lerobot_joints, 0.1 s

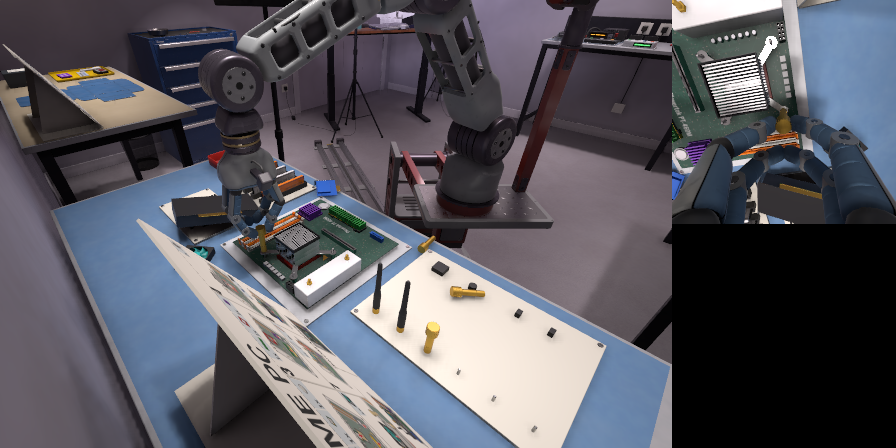R joints 57 33 82 0 65 -3, 657 -523 77, 1 0 -100, 58 -81 0, 11, tips 18 -14 147, 18 14 147, -18 5 143, -18 -6 143. Torso joints 260. Base. Camera 1159 -365 439, -81 -1 -59, -1 100 -1
{"j1.pos": 57.2, "j2.pos": 32.9, "j3.pos": 81.9, "j4.pos": 0.5, "j5.pos": 65.0, "j6.pos": -3.1, "grip.pos": 9, "thumb_x.pos": 18.0, "thumb_y.pos": -13.8, "thumb_z.pos": 146.6, "index_x.pos": 18.4, "index_y.pos": 13.5, "index_z.pos": 146.7, "middle_x.pos": -18.4, "middle_y.pos": 5.5, "middle_z.pos": 143.1, "ring_x.pos": -18.4, "ring_y.pos": -6.1, "ring_z.pos": 142.9, "t1.pos": 260.1, "forward.pos": 0.0, "left.pos": 0.0, "turn_left.pos": 0.0}

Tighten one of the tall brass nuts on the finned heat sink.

{"j1.pos": 57.1, "j2.pos": 31.8, "j3.pos": 83.9, "j4.pos": 0.3, "j5.pos": 63.9, "j6.pos": 24.6, "grip.pos": 0, "thumb_x.pos": 18.0, "thumb_y.pos": -0.8, "thumb_z.pos": 141.0, "index_x.pos": 18.4, "index_y.pos": -6.0, "index_z.pos": 138.1, "middle_x.pos": -18.4, "middle_y.pos": -2.7, "middle_z.pos": 139.2, "ring_x.pos": -18.4, "ring_y.pos": 2.8, "ring_z.pos": 139.0, "t1.pos": 260.1, "forward.pos": 0.0, "left.pos": 0.0, "turn_left.pos": 0.0}
